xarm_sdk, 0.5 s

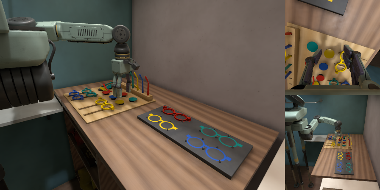R 588 128 890, 1 0 -100, -97 -23 -1, 64. Base. Camera 207 -403 1135, 64 67 -37, 73 -68 3
arm.set_servo_cartesian([587.9, 127.7, 889.5, -179.7, -0.1, -76.8])
arm.set_gripper_position(453)
base.move(0.0, 0.0, 0.0)

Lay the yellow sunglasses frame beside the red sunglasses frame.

arm.set_servo_cartesian([528.0, 217.8, 886.6, -180.1, 0.0, -76.6])
